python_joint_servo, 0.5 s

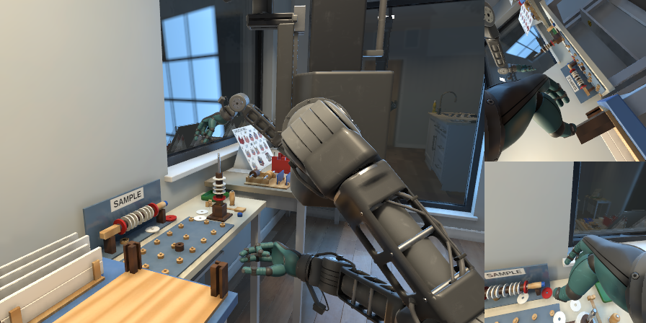R joints -12 50 45 121 57 -82 49, 456 -527 352, 38 36 -85, 75 -66 5, 36, tips 15 12 124, 15 82 125, 6 43 74, -10 40 66. L joints -44 35 -57 125 -126 -45 21, 188 42 129, 97 23 -2, -23 97 -1, 45, tips 15 -17 124, 24 -77 126, 7 -77 125, -10 -40 66. Torso joints 371. Base. Camera 90 781 557, 14 -97 -22, -99 -15 0
right.servo_j([-0.201, 0.871, 0.789, 2.108, 0.991, -1.432, 0.863])
right.gripper.move(0.036)
right.move_thumb(0.015, 0.012, 0.124)
right.move_index(0.015, 0.082, 0.125)
right.move_middle(0.006, 0.043, 0.074)
right.move_ring(-0.010, 0.040, 0.066)
left.servo_j([-0.765, 0.605, -1.001, 2.182, -2.195, -0.786, 0.366])
left.gripper.move(0.045)
left.move_thumb(0.015, -0.017, 0.124)
left.move_index(0.024, -0.077, 0.126)
left.move_middle(0.007, -0.077, 0.125)
left.move_ring(-0.010, -0.040, 0.066)
torso.move(0.371)
base.move(0.000, 0.000, 0.000)

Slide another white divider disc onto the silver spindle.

right.servo_j([-0.191, 0.720, 0.425, 2.154, 0.515, -1.252, 1.225])
right.gripper.move(0.035)
right.move_middle(0.006, 0.044, 0.074)
left.servo_j([-0.765, 0.606, -1.001, 2.183, -2.195, -0.785, 0.366])
